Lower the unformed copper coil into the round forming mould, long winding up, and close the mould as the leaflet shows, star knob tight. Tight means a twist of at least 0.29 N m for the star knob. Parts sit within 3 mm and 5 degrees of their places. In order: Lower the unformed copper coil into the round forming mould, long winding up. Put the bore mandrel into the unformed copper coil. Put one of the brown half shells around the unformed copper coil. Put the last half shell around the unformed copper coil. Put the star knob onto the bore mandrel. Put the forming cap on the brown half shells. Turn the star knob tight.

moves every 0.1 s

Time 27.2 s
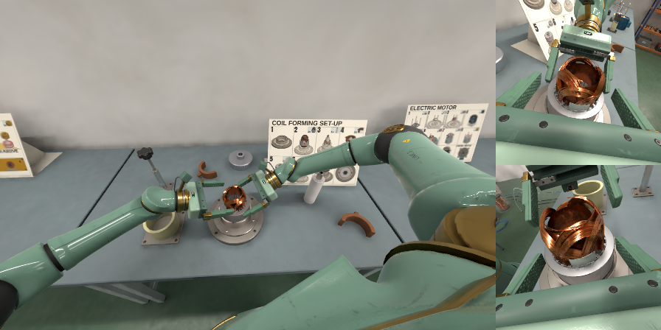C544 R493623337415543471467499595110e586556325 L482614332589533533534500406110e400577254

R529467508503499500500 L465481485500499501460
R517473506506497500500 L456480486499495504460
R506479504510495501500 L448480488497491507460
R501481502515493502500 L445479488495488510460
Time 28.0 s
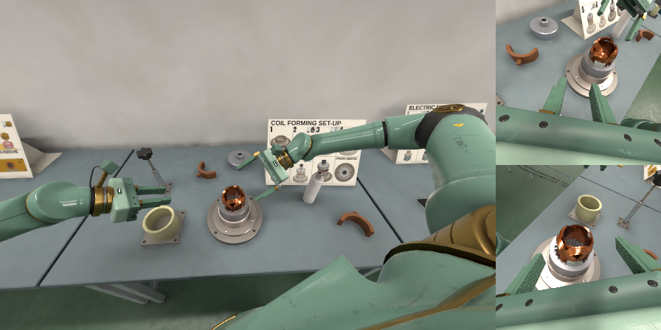C544 R498603339417551476451456575110e598543320 L439597321564558550561501421036e373545233

R496477502526487503460 L443479487491486510500
R496478502527487502460 L446480487491486510500
R496480502526486502460 L452482488491488509500
R496480502526485502475e498486501 L462486491493490507500
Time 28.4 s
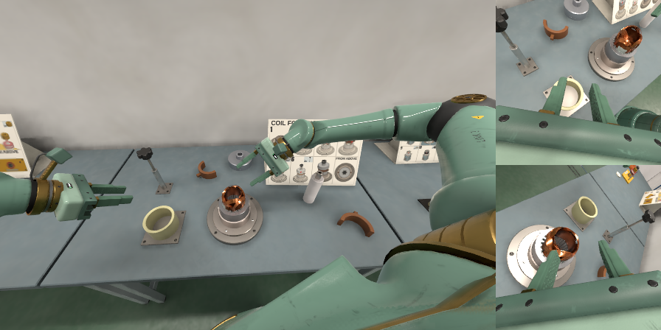C544 R496594340420557481441431541048e600538319 L417589316546571553575501434036e370529223

R495481503526485501500e499487500 L473491494495493504500
R495483502525485501500e498489501 L484495497497496503500
R495484502525485501500
R495485502525484500500 L499499500
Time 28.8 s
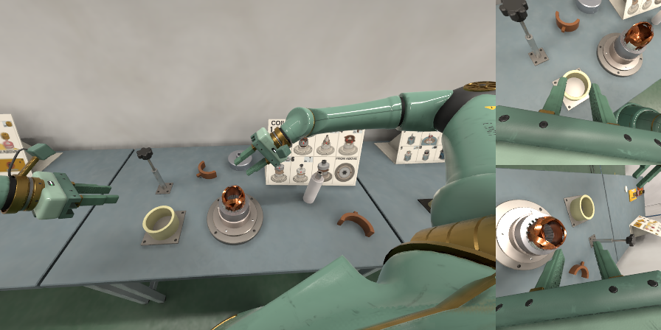C544 R494587341423563487437422499046e599533319 L412587315541574553578501438036e370525219

R494485503525484499500
R494486502524484499500
R494487502524483499500
R495489503523482499500
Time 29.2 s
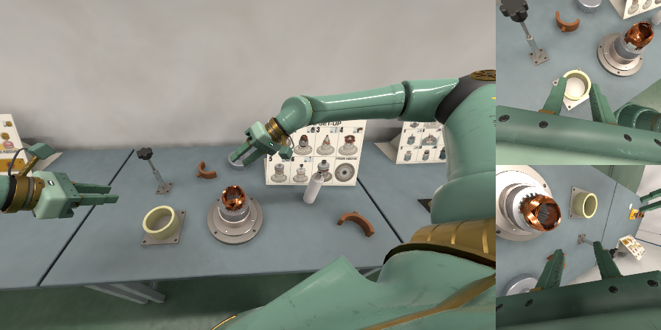C544 R492581342427568492441432456046e597528320 L412587315541574553578501438036e370525219

R494489503523482498500
R494490502523482498500
R494491502523482498500
R494492502523482497500
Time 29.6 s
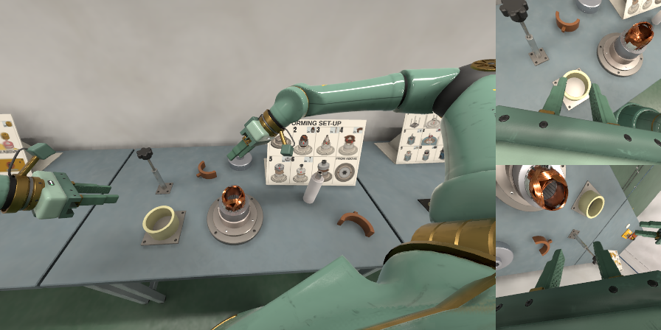C544 R489577343431572498456455422046e594525321 L412587315541574553578501438036e370525219

R494493502523481496500e489486503
R494494503522480496500
R493494503521480496500
R493495503521480495500
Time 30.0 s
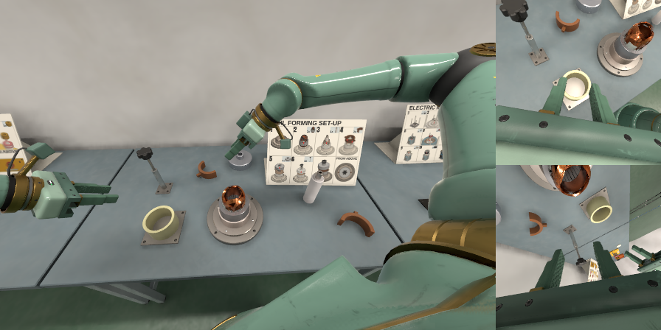C544 R486575344436576503480487403046e590520323 L412587315541574553578501438036e370525219

R494496502521480494500
R494497502521480494500
R494497503520479494500
R494498503520479494500
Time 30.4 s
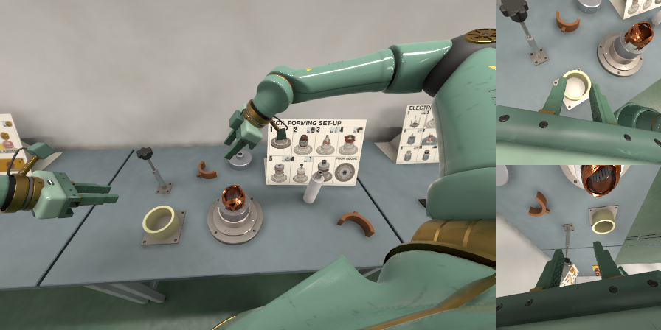C544 R484574346441580508511518402046e585516324 L412587315541574553578501438036e370525219

R494499502520478493500
R495500502519478493500
R495500502519478492500
R495500502519478492500e485488501
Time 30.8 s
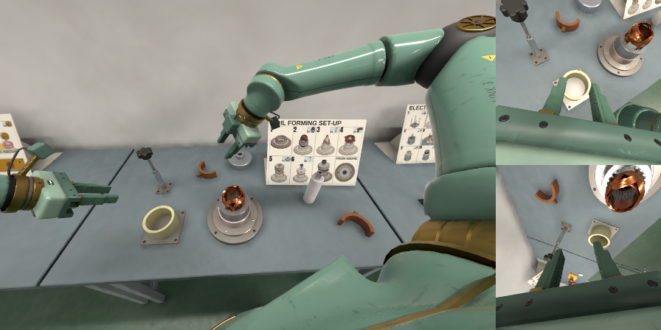C544 R481574346447583514544541420046e580513325 L412587315541574553578501438036e370525219

R494501502518477492500e486487500
R494502502517477491500e485490501
R495503502517477490500e485491501
R496504502517477490500
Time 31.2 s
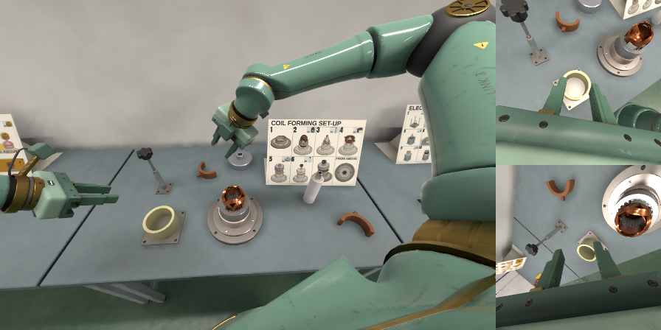C544 R479576348453586519572550453046e573509325 L412587315541574553578501438036e370525219

R496505502517477490500
R496504502516477490500
R496505502515477489500
R497506502515477488500
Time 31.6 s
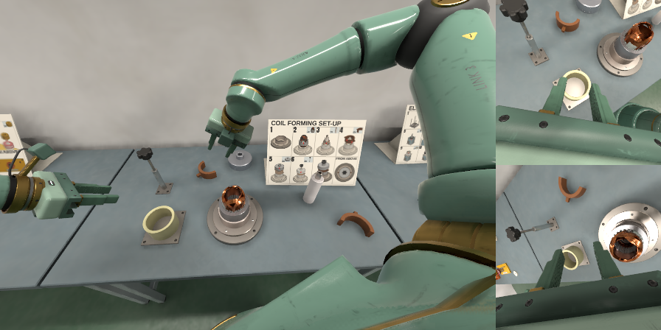C544 R477578349459588525590544492046e567505326 L411587315541574553578501438036e370525219

R497506501515476488500e487500502
R497506501514476488500
R498507501513476488500
R498507501513477487500e487500501
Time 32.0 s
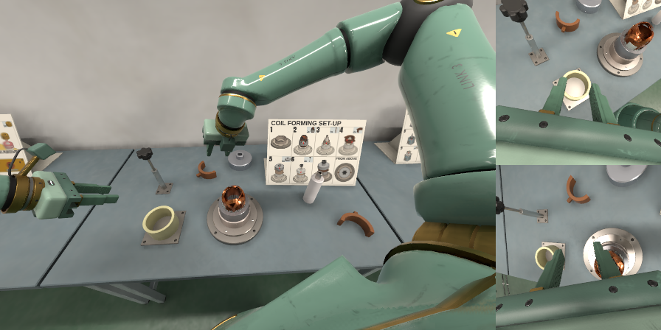C544 R476581349465589530591525533046e561504326 L411587315541574553578501438036e370525219

R499508501512478487500e488503502
R499508501510480488500
R499506501508483490500
R500503500505489494500
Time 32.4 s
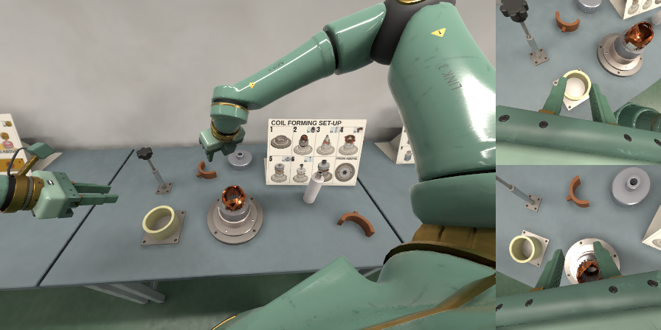C544 R475584350471590534581504559046e556504326 L412587315541574553578501438036e370525219

hold
R501500499501499500500
R500500500
hold
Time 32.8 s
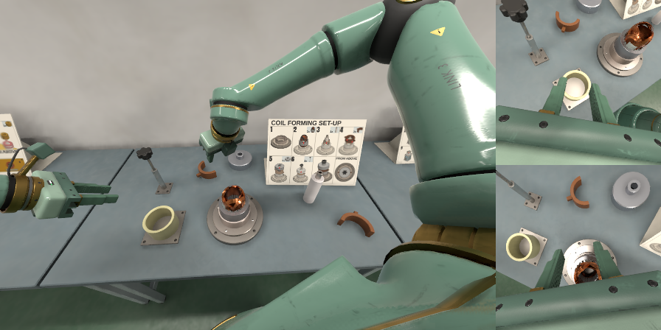C544 R475584350471589535580502560046e555504326 L412587315541574553578501438036e370525219

hold
R500500499501498499500
R500501500502496497500e499503502
R500501500
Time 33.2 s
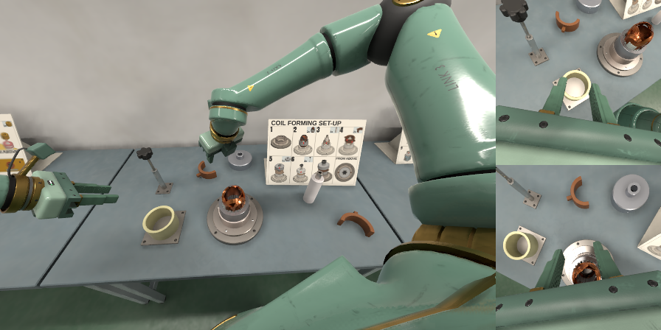C544 R475585350472589535578499563046e555504326 L412587315541574553578501438036e370525219

R501501500500498499500
R501500499500499500500
R500499499
hold
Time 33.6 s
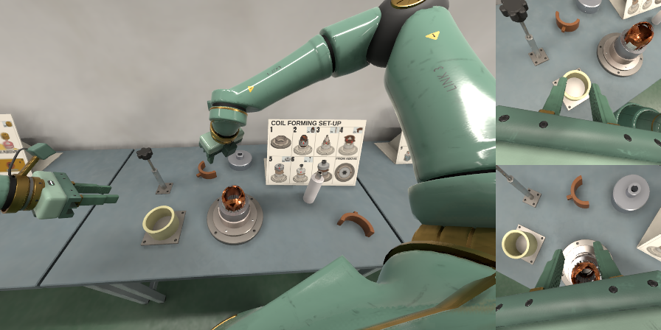C544 R475585350472590535577499564046e555505327 L412587315541574553578501438036e370525219

R500499500
B500500498
B500499491
B501499480
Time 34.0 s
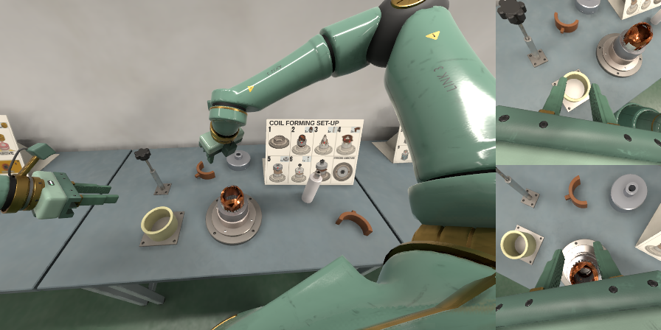C544 R475585350472590535577499564046e554505327 L412587315541574553578501438036e370525218

B502498467
B502497455
B503496445
B503495436
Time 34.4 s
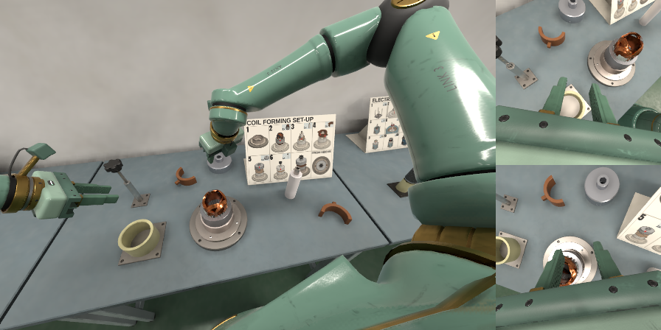C544 R475585350472590535577499564046e552505328 L412587315541574553578501438036e370525216

B503495429
B503495424
B504495422
B504495422
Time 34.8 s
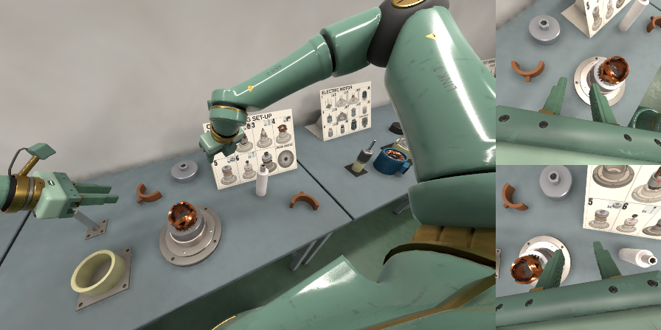C544 R475585350472589535577499564046e552505328 L412587315541574553578501438036e370525215

B503495425
B503495430
B503495437
B503496446
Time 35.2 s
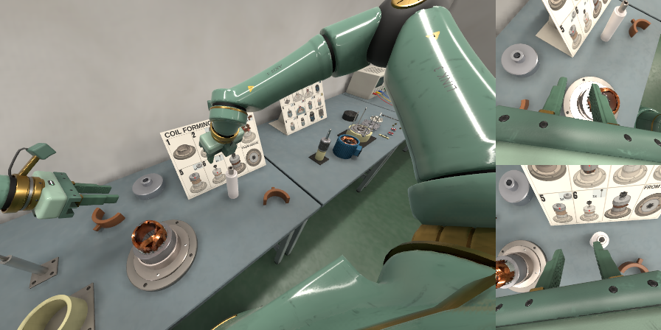C544 R475585350472589535577499564046e553505327 L411587315541575553578501438036e369525216

B502497457
B502498469
B501499482
hold
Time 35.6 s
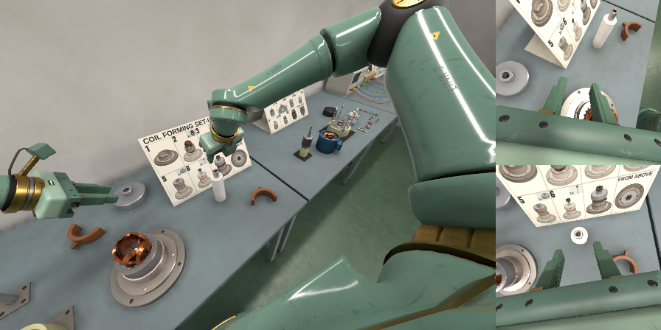C544 R475585350472590535577499564046e555505326 L411587315541575553578501438036e369525219

hold
hold
hold
hold
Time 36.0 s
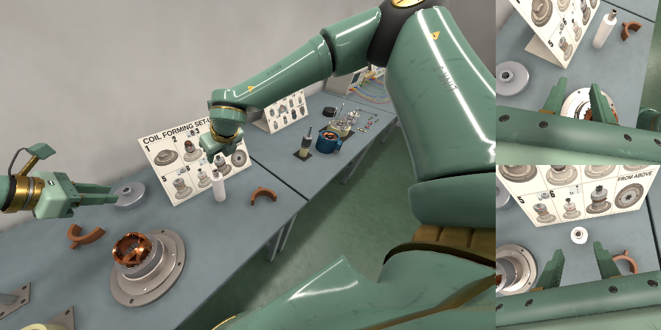C544 R475585350472590535577499564046e555505327 L412587315541574553578501438036e370525219

R500506500 L491506497498498501500
R499514501 L479513494496495503500
R499520501e498516507 L466522490493491505500
R499521502500501501500e501522509 L457528488491489506500e498507494
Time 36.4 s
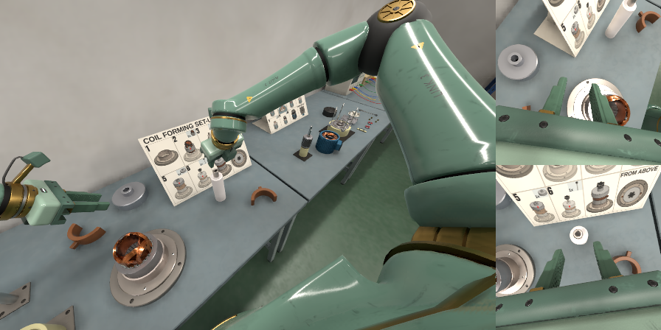C544 R475591351472590535577499564046e554508328 L401594312532580550584501445036e369525218

R500518502 L451531487490488506500e496515493
R500513501 L449533485489487506500e497514496
R500506500500500500500e498503501 L447534484488486506500e498514500
Re501502501 L447534483487486506500e498514504
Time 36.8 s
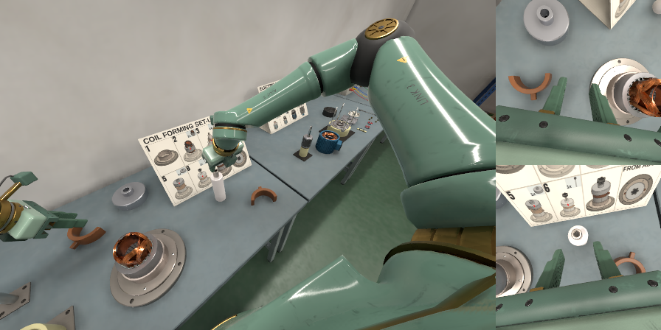C544 R475596352472589535578500563046e553513330 L379608306517590541593500462036e368531216

L447534484487487505500e501511509
L449533484487487504500
R500500499 L453530485488487504500
L458526486490489503500e503515512
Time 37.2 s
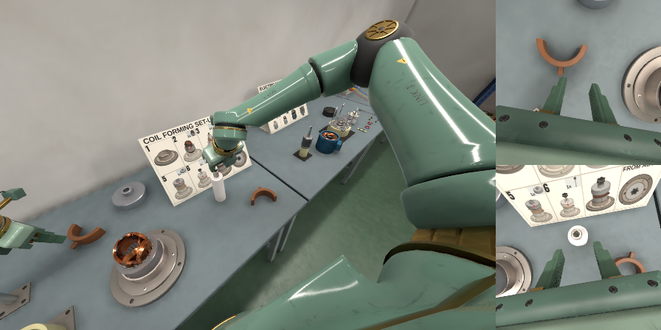C544 R475596351472589535578500563046e554514330 L358622300506596527598500480036e369536221

L469520489492492502500e503514511
L480513493495494502500e502510510
L491506498
L497501499499499501500
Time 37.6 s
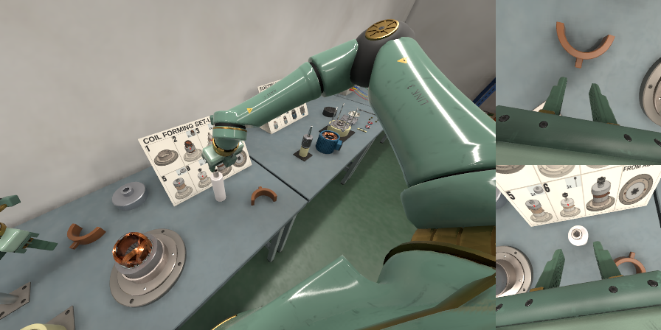C544 R475596351472589535578500563046e554514330 L351627298503598521599500487036e370541224

hold
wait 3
R501500500
L501499500
hold
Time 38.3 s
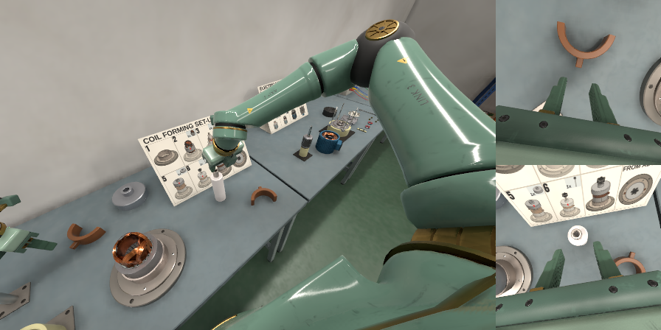C544 R475596351472589535578500563046e554514330 L350627298502598520599500487036e370540225

hold
hold
R497508503 L501509502
R492518507499500501500 L501518505
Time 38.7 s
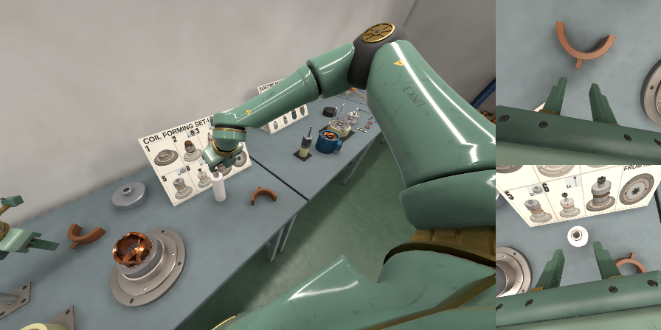C544 R474598353472590535578500563046e553515331 L351629299502598520599500487036e370541226

R489525510 L502526507501499499500
R489526510 L502529508
R491522508500500501500 L501528507
R493518507 L501524507
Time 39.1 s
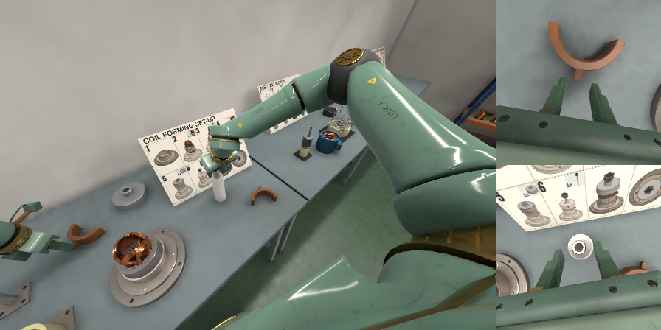C544 R470609357471590534578502563046e548523332 L351641302503598521599499488036e373550232

R495515505 L502521505500499500500
R496513504500500500466 L501518504
R498507503 L500515503
R499502500 L500512503
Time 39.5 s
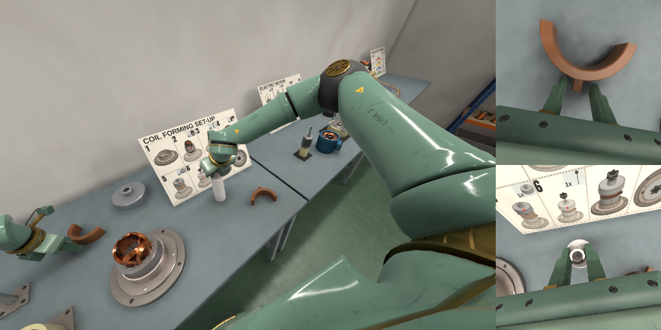C544 R468613358471590534578502563021e545527333 L352649304504598521599499489036e376556236

R500500499 L500507502
hold
hold
L500499499500500500464
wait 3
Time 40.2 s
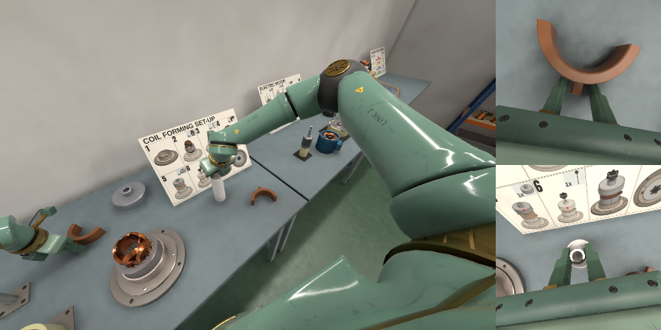C544 R468613358471590534578501563022e545527333 L352650304504598521599499488036e377558237

hold
hold
hold
hold
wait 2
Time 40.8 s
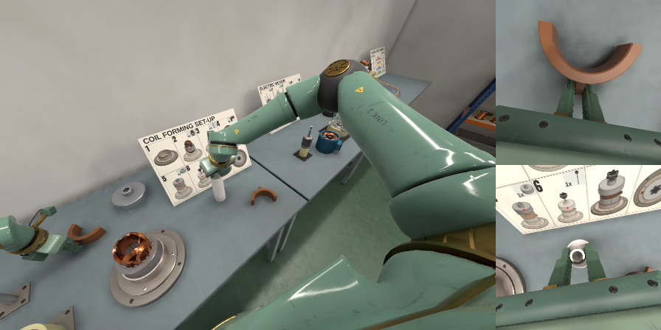C544 R468613358471590534578501563022e545527333 L352650304503598521599499488013e377558237

R500498499
R500489500
R500476500 L500498500
R499467498 L500491500
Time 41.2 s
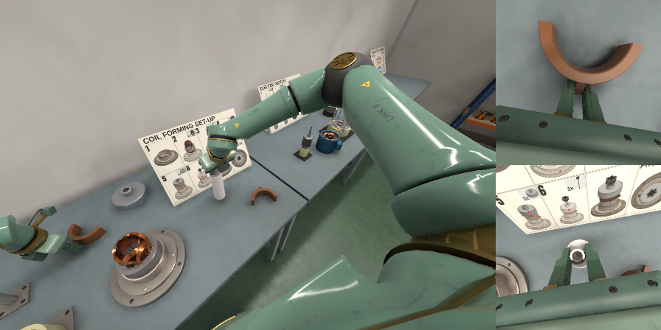C544 R468607358471590533578502563022e546524332 L352650304504598521599499488013e377558237

R498463493 L501482500
R494469482501499501500 L501475499
R489476470 L501471499
R485480459500499500500 L500476499
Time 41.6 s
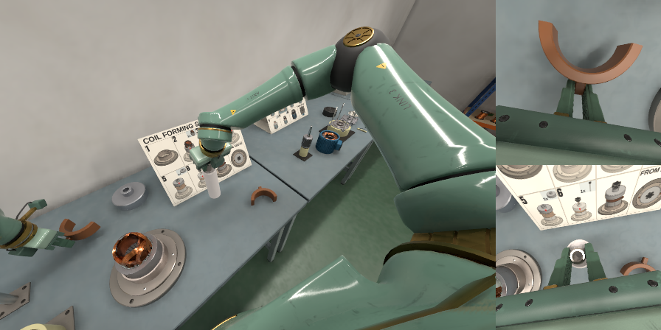C544 R464596349470589534577502564022e546516330 L352639304503598521599499488013e374551234

R482479453500498500500 L500483500
R482480451500498500500 L501491500
R482479451500498500500
R482479451500498500500
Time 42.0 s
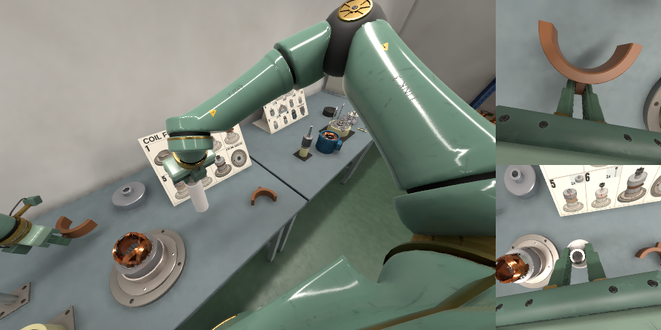C544 R457587328470590533575501566022e537508326 L352636304504598521599499488013e373548233

R482479451500498501500
R482479451501498501500
R482480451501498500500
R482480450500498500500
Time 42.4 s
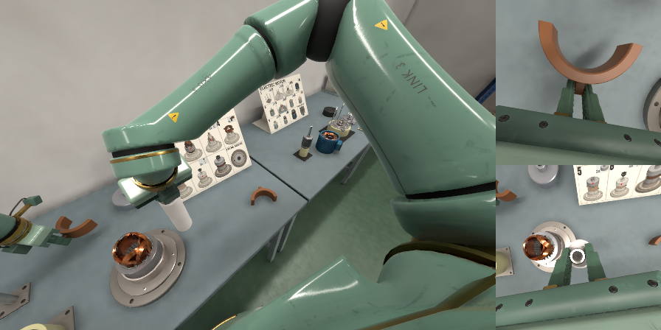C544 R449579307470590533574500568022e526501319 L352636304504598521599499488013e373548233

R482479451500498501500
R483479451500498501500
R483479452500498500500
R483481454500498500500
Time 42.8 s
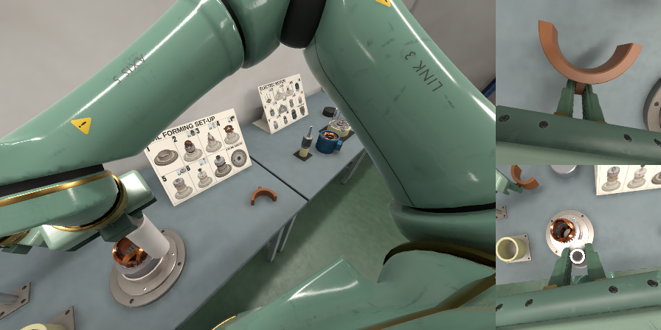C544 R442571287469590532572500570021e515496308 L352636304504598521599499488013e373548233

R485482458500498501500
R489486468
R493490478500499500500
R497495489500499500500
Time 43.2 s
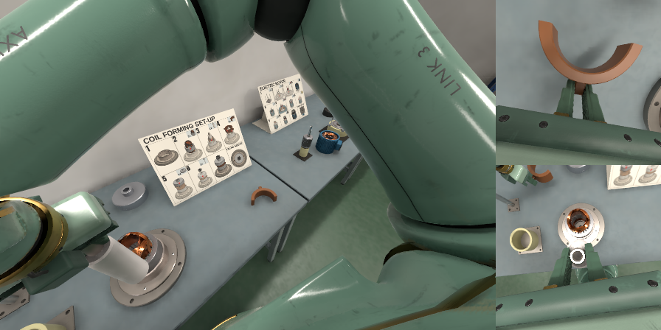C544 R437566274469590531570500571021e508493300 L352636304504598521599499488013e373548233

R499497496
hold
hold
R493499508
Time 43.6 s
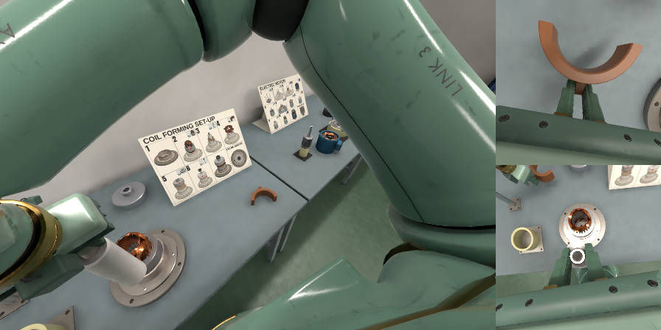C544 R437566274468590531570500571021e507493299 L352636304504598521599499488013e373548233

R484500518
R476501526 L500499500
R472501531
R472501531499500500500
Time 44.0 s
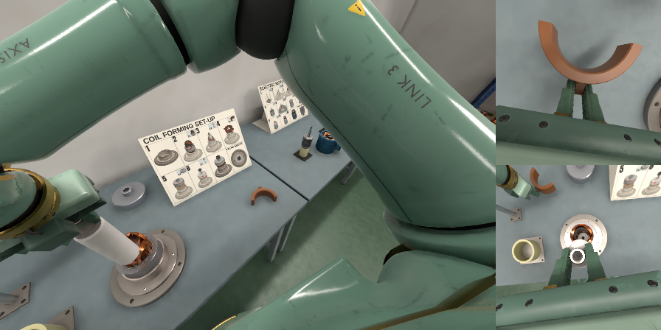C544 R426567286468590530570501571021e505497301 L352636304503598521599499488013e373548233

R475502528
R483509519
R491516509
R497522503
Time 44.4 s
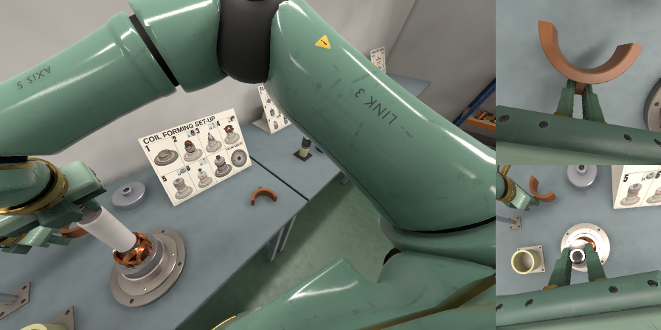C544 R419573293468590530570501571022e501503302 L352636304504598521599499488013e373548233

R500526500
R502531499
R501533499
R501535499
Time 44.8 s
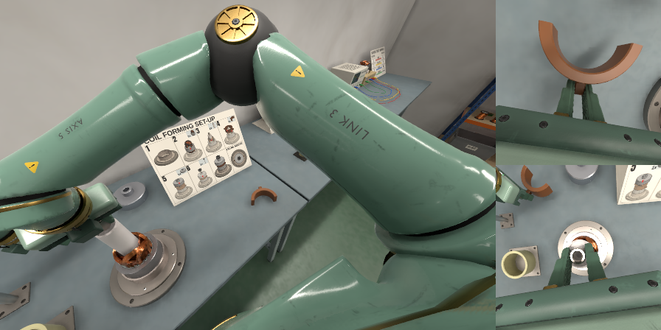C544 R419587293468590530570501571021e498510303 L352636304504598521599499488013e373548233

R501535498
R501535498
R501533498e495526505
R502526499e498527508
